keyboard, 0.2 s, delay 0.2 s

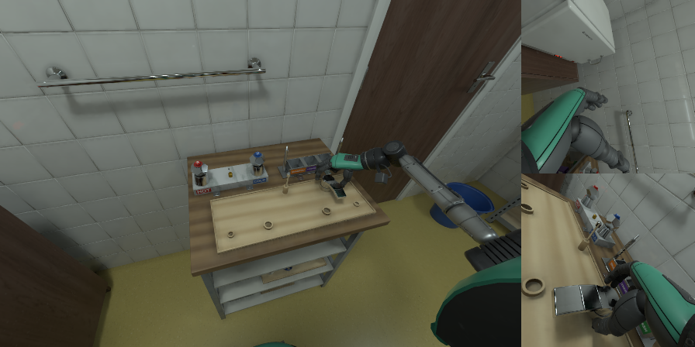R 255 507 502, -19 98 11, -87 -22 44, 62, tips 15 8 125, 23 86 125, 6 86 125, -10 40 66, -21 39 60. L -509 110 -18, 25 -17 95, 86 -41 -30, 96, tips 15 12 123, 21 -106 124, 4 -106 125, -13 -107 122, -28 -104 102. Base. Head -16 38. Camera 551, 2 69 73, 100 -3 0

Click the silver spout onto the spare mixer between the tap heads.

R> x2 thumb 0 2 0 index 0 -3 0 middle 0 -3 0
